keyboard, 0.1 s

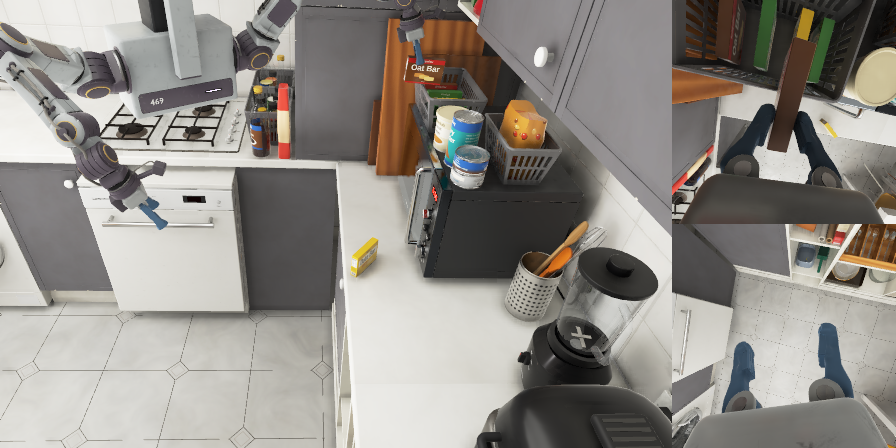R -378 651 864, 44 87 21, 48 -3 -87, 72. L 264 441 1393, 34 94 1, 1 0 -100, 20. Base. Camera 957, 3 61 79, 100 -5 0

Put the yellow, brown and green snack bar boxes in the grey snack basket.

L> d17 w5 x20
